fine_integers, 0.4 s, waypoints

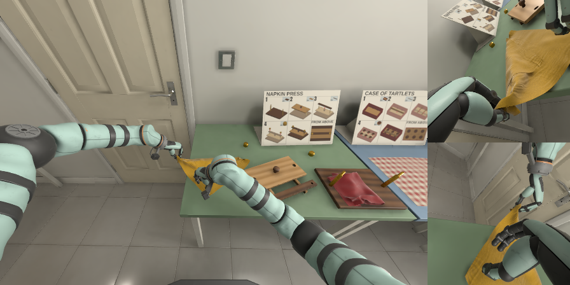R 470 45 58, 0 0 -100, 73 68 0, 30, tips 13 18 104, 20 60 105, 5 61 105. L 613 173 57, 0 0 -100, -57 82 0, 0, tips 12 -35 105, 20 -40 105, 6 -41 107. Base. Head 0 34. Camera 152 1 571, 74 0 -67, 0 -100 0
47050,4472,5756,-12584,-28781,-53,3026,1253,1786,10431,2029,6024,10532,527,6119,10478,61295,17348,5741,9452,-29930,29,0,1193,-3526,10460,2023,-4011,10487,609,-4072,10663,0,0,0,14,5987

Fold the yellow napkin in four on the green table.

47333,4289,4509,-12324,-28889,-33,2922,1243,1798,10431,2029,5924,10532,529,6111,10482,61290,17381,5741,9448,-29935,32,0,1442,-5353,9694,1679,-3204,10123,427,-3034,10042,-18,-20,-1,12,5957
